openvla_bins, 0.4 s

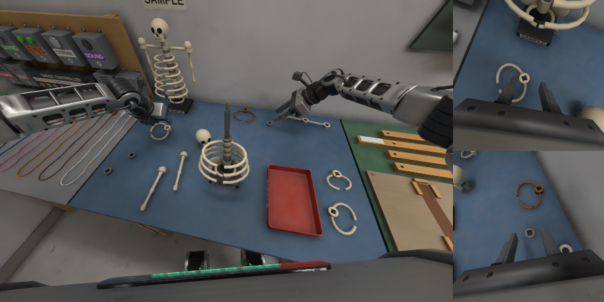R 213 -153 628, -61 30 74, 33 -75 57, 46. L -249 -120 595, 6 13 99, 99 10 -8, 45. Base. Head -4 53. Camera 471, 0 -60 -80

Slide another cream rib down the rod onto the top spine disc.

128 128 128 128 128 128 107 123 127 133 128 127 127 104 128 128 128 128 128
